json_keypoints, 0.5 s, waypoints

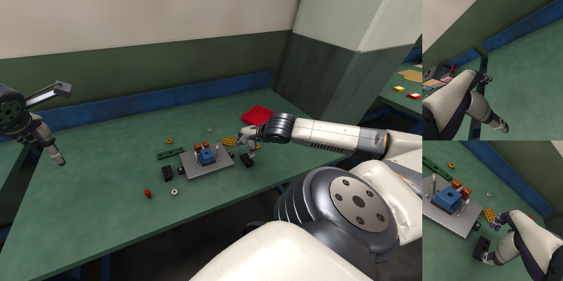R 343 -500 86, 5 -2 -100, 91 -40 6, 59, tips 15 10 125, 24 84 125, 6 84 125, -10 41 66, -21 39 59. L 624 -2 253, 0 0 -100, -100 0 0, 96, tips 15 12 123, 21 -106 124, 4 -106 125, -13 -107 122, -28 -104 102. Base. Head -46 43. Camera 106 -59 582, 51 -53 -68, -72 -69 0
{"right": {"points": [336.4, -497.2, 205.8, 306.6, -484.0, 83.7, 378.6, -515.9, 88.2], "thumb": [14.7, 10.1, 124.5], "index": [23.6, 83.6, 125.4], "middle": [6.2, 84.2, 125.4], "ring": [-9.5, 40.5, 65.7], "little": [-21.4, 39.2, 59.3]}, "left": {"points": [624.0, -1.9, 373.0, 566.1, -2.0, 253.0, 682.1, -1.9, 253.1], "thumb": [15.1, 12.0, 123.1], "index": [21.1, -105.7, 124.2], "middle": [4.0, -106.2, 125.3], "ring": [-12.5, -106.9, 121.6], "little": [-28.1, -104.4, 102.2]}, "base": [0.0, 0.0, 0.000], "head": [-0.803, 0.752]}

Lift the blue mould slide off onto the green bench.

{"right": {"points": [410.5, -419.7, 245.0, 382.4, -407.5, 122.3, 455.2, -439.7, 128.4], "thumb": [14.7, 9.4, 124.5], "index": [23.6, 84.6, 125.4], "middle": [6.3, 84.1, 125.4], "ring": [-9.5, 40.5, 65.8], "little": [-21.2, 39.3, 59.4]}, "left": {"points": [625.0, -2.1, 372.6, 566.9, -2.2, 252.6, 682.9, -2.1, 252.6]}, "head": [-0.803, 0.751]}
